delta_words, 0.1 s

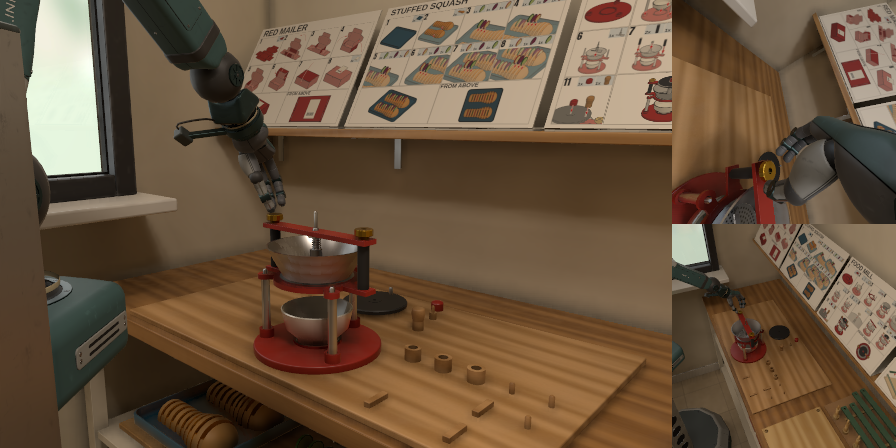R -108 139 959, 32 95 -3, 10 0 99, 37, tips 15 21 124, 24 73 125, 7 73 125. Base. Camera 382, 0 18 98, 100 0 0

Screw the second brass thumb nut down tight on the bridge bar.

R down 4 close 8t501508499i500495499m500495499 B500500500
